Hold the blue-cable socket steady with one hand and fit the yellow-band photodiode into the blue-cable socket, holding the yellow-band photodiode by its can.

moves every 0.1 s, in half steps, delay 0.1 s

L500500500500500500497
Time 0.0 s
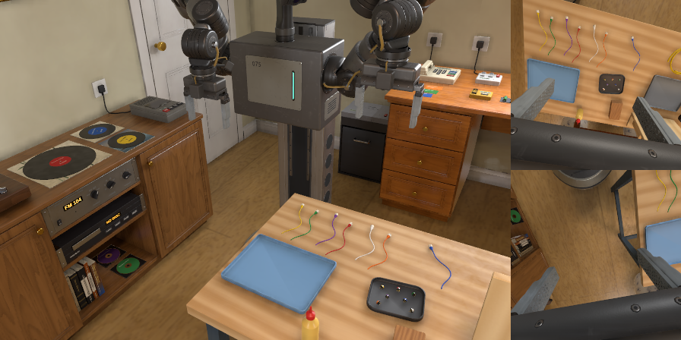C530 R463618521500600500583500445110e445535585 L567598466500600500583500445110e600532521

L502506501500506500500
L508514501500514500490e508498508
L516532503500530500500e520502509
L526550505500548500492
L534566506500562500500
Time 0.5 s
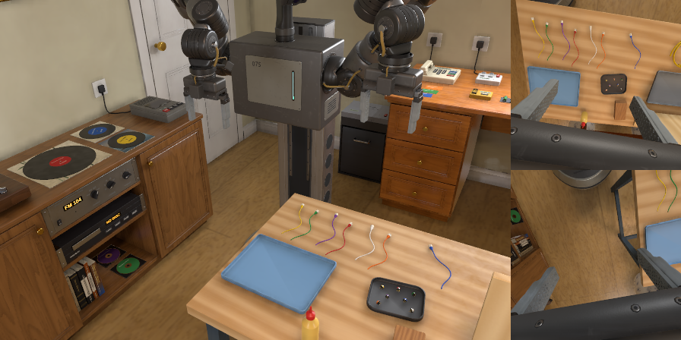C530 R462618521500600500583500445110e445535585 L570604466500600500572500430092e604532521

L541576506500570500491
L541580506500574500500
L541580506500576500491
L541580506500576500500
L540580508500576500492
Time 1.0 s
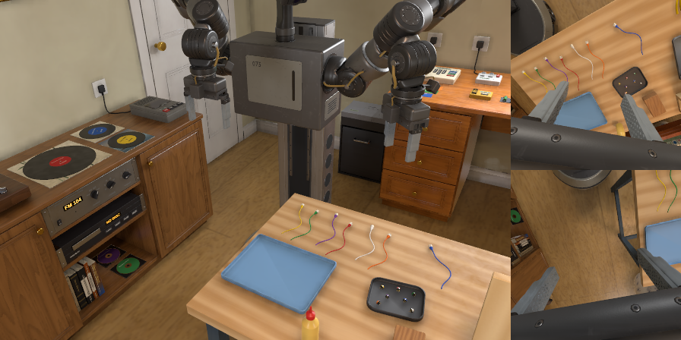C530 R463618521500600500583500445110e445535585 L580623467500600500517500401074e616540519

L541580506500574500500
L543582507500576500491
L541580506500576500500
L541580506500576500492
L541580506500576500500
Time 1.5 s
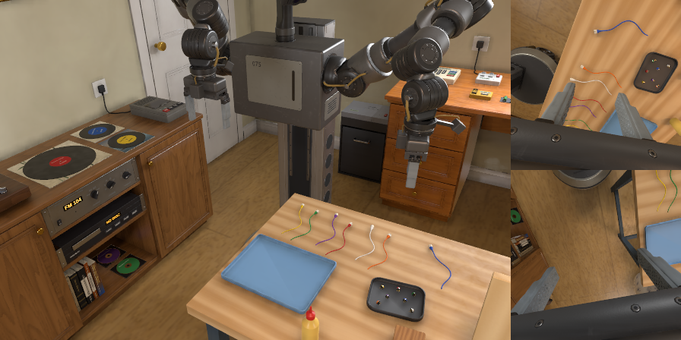C530 R463618521500600500583500445110e445535585 L590643469500600501454501411049e624549516

L541580506500576500491
L543580507498576499500
L541580506497576501492
L541580506499576502500
L541580506500576500494
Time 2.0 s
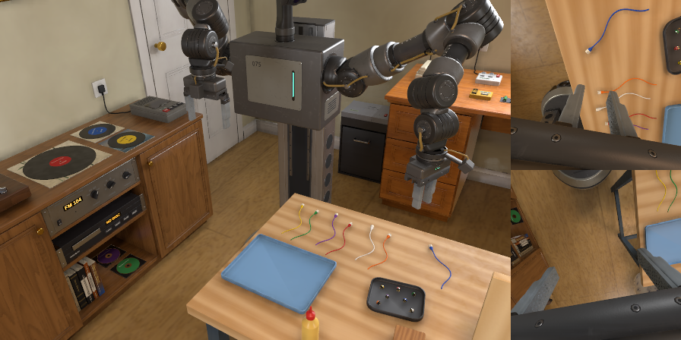C530 R463618521500600500583500445110e445535585 L600664470499600500410500457032e631560513

L536578507498568499500
L532578507498560499500
L522566505500542500500
L514548502500524500500
L504528500500510500500
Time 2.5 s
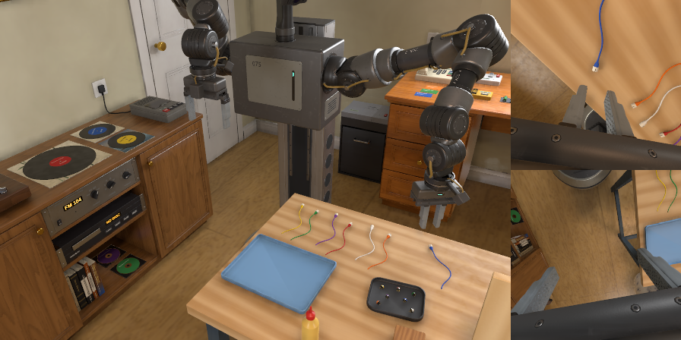C530 R463618521500600500583500445110e445535585 L607681471500600500400500499026e635570509

hold
hold
hold
hold
L503510499500500500496
L504522495500500500491
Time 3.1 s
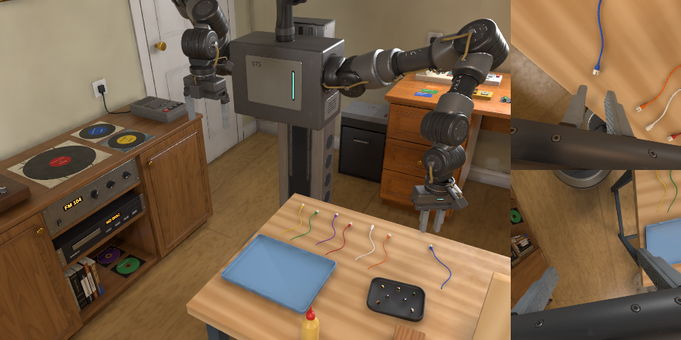C530 R463618521500600500583500445110e445535585 L607682471500600500400500500026e635571509

L503536493
L504542491
L502540494
L502532496
L500518500
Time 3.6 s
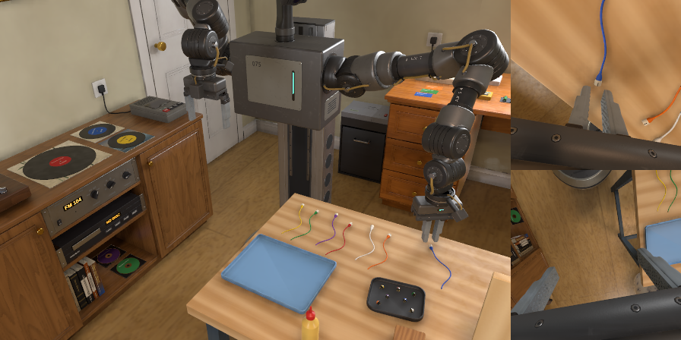C530 R463618520500600500583500445110e445535585 L608691470500600501400500500017e635578505

L500510500
L498504499498502499500
hold
hold
hold
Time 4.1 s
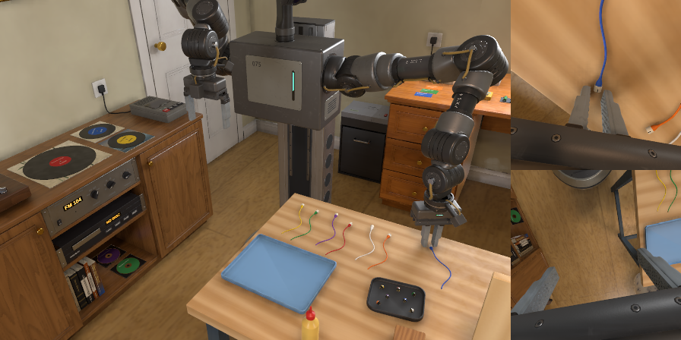C530 R463618521500600500583500445110e445535585 L608693469500600500400500501017e635579505

L500498500500500500483
hold
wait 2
L499500502
hold
R503502499502502496497 L499494502
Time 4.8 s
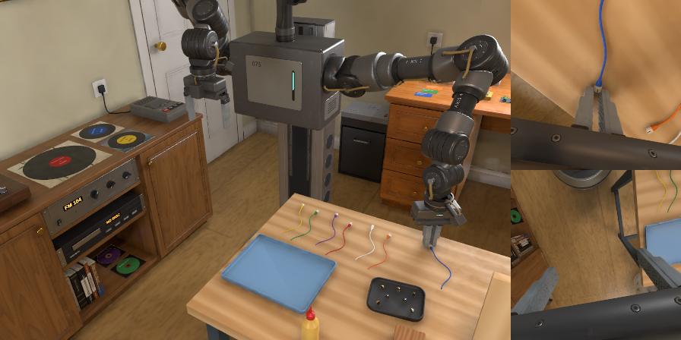C530 R463618521500600500583500445110e445535585 L608693470500600500400500501009e635579505

R510506496503506493500 L499484502
R522512490508512482493 L496464500e494470508
R534522482513518471500 L491442501e491452516
R546528474515526459490 L487422501
R555534469519532451500 L484410502
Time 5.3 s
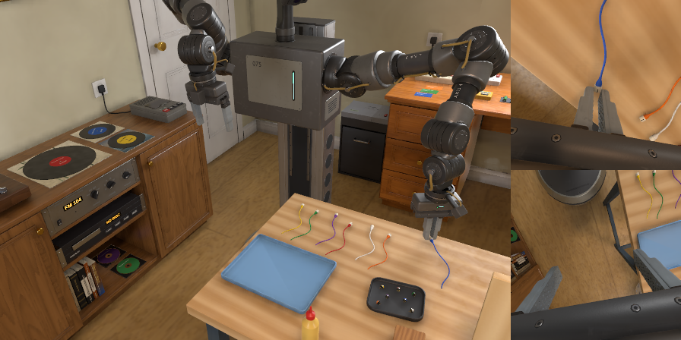C530 R469622517519598506575490435090e439543579 L607683470500600499400500501009e634571508

R560534467520534448489 L477412503502508501500
R563534464521534446500 L465424507502518501500
R562532461520534448491 L446444510500534500500
R562532461521536446500 L427464513500550500500
R560530460521536446489 L414478513500562500500
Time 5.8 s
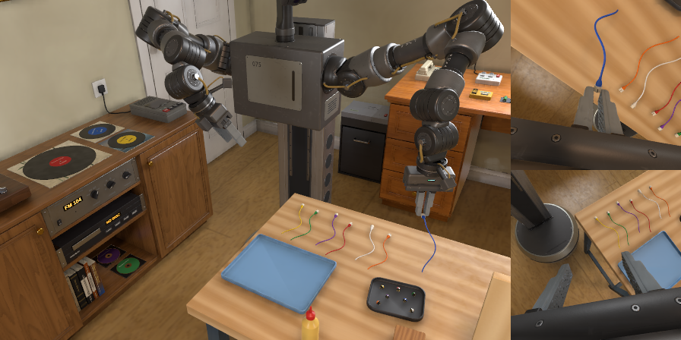C530 R484630508561579510545476414070e423568568 L597666472500600499402500522009e628558511

R558528460521536446500 L405484514502566501500
R559528458521536446490 L405488514500568500500
R557528457521536446500 L404488516500570500500
R557528457521536446490 L404488516502570501500e436482473
R556526456521536446500 L404488516502570501500e443494471
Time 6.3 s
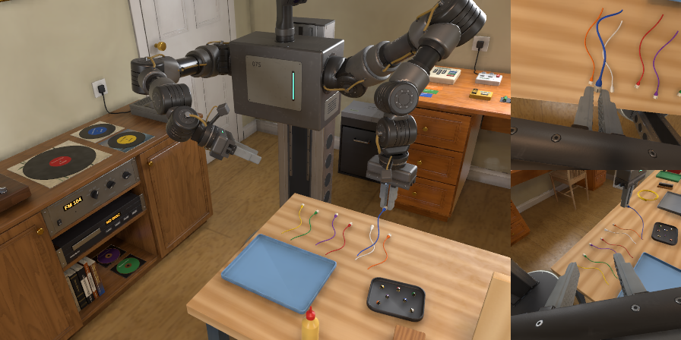C530 R498637498590543498507482402038e414603564 L573663475501600500431501572009e611552504

R556526456520536448492 L404490516501570503500e455510468
R555526458519532451500 L404490516499570502500e460520466
R554528464513528460497 L404488516499570502500e453520467
R554532471510520472500 L404488516500572500500e444520468
R551532478505512483500 L407488515500568500500e444520468
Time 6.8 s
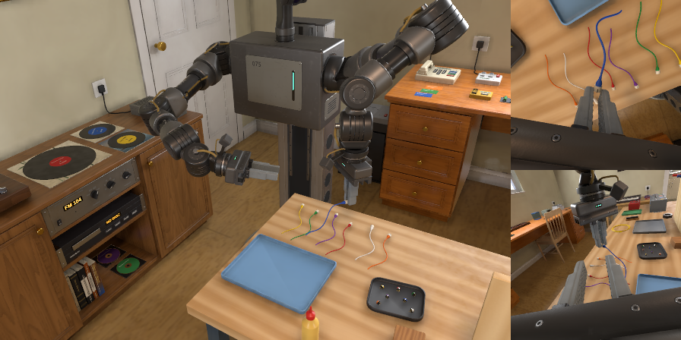C530 R511644488597510479479498402027e419633565 L550660479501600500485500599009e598555496

R546532485501506492500 L414490513502562501500e444514474
R537528490 L433492510502548501500e454510480
R526518496 L451494507501534503500e466508488
R513510499 L472496505499520502500e483508493
R508504501500500500500 Le493504497
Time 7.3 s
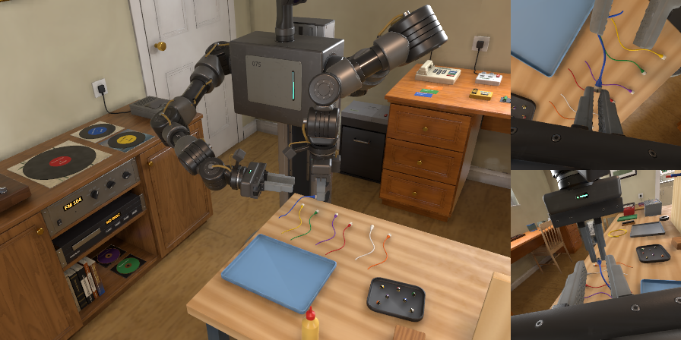C530 R519650486597506477477500403027e426639563 L535659482500600500522500598009e588558492

L497498501
L500498500500500500500
hold
L500500500
R500500500
R507508499
R515518496500500500495
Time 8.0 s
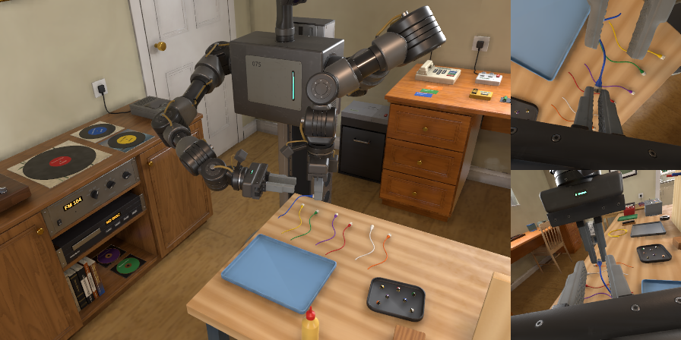C530 R519650486597506477477500403027e426639563 L534658482500600500523500597009e588558492

R527532492500498500500
R536538492500498500491
R541536491
R536524492
R529510493500500500500
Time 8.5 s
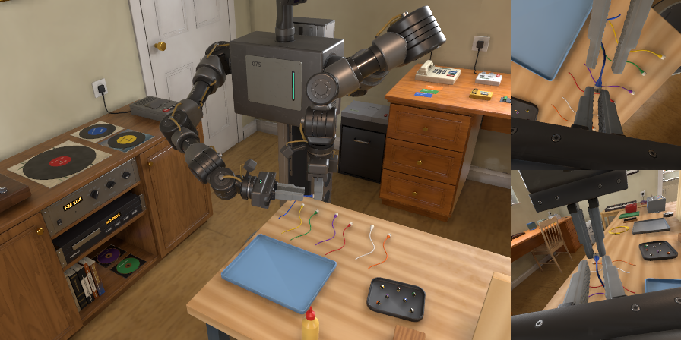C530 R527658483597506478478500403018e435642560 L534659482500600500523500597009e588558492

R521502496
R514500497
R507500499
R503500499
hold
